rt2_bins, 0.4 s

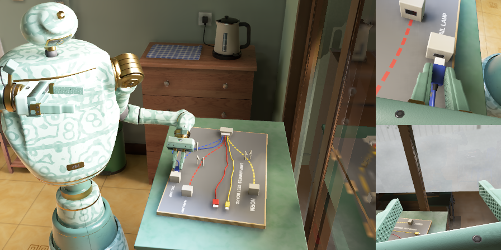R 429 5 613, 35 93 -7, 93 -35 10, 110. L 99 405 54, 63 -44 -64, -57 -82 1, 18. Base. Camera 1304 -92 1043, -78 35 -52, 41 91 0

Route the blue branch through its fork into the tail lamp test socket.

0 128 128 128 128 128 128 0 135 125 127 128 128 128 255 128 128 128
